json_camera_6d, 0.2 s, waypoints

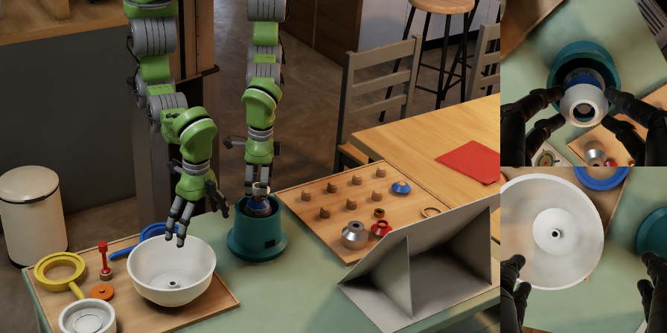R -120 132 1603, -1 85 53, 66 -39 64, 126, tips 18 -74 147, 18 74 147, -18 74 147, -18 -74 147. L 22 53 1745, -2 85 53, 16 -52 84, 43, tips 19 30 146, 18 -29 146, -18 -29 146, -18 29 146. Base. Camera 1144, 2 -85 -53
{"right": {"position": [-0.120, 0.132, 1.603], "rotation": [-0.753, -0.357, 0.552, 0.658, -0.390, 0.645], "gripper": 0.126, "thumb": [0.018, -0.074, 0.147], "index": [0.018, 0.074, 0.147], "middle": [-0.018, 0.074, 0.147], "ring": [-0.018, -0.074, 0.147]}, "left": {"position": [0.022, 0.053, 1.745], "rotation": [-0.986, -0.102, 0.130, 0.165, -0.520, 0.838], "gripper": 0.043, "thumb": [0.019, 0.030, 0.146], "index": [0.018, -0.029, 0.146], "middle": [-0.018, -0.029, 0.146], "ring": [-0.018, 0.029, 0.146]}, "base": [0.000, 0.000, 0.000]}

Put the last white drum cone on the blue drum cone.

{"right": {"position": [-0.120, 0.132, 1.603], "rotation": [-0.753, -0.357, 0.552, 0.658, -0.389, 0.645], "gripper": 0.126, "thumb": [0.018, -0.074, 0.147], "index": [0.018, 0.074, 0.147], "middle": [-0.018, 0.074, 0.147], "ring": [-0.018, -0.074, 0.147]}, "left": {"position": [0.022, 0.073, 1.757], "rotation": [-0.986, -0.102, 0.130, 0.164, -0.519, 0.839], "gripper": 0.029, "thumb": [0.019, 0.027, 0.145], "index": [0.018, -0.023, 0.145], "middle": [-0.018, -0.023, 0.145], "ring": [-0.018, 0.022, 0.145]}, "base": [0.000, 0.000, 0.000]}
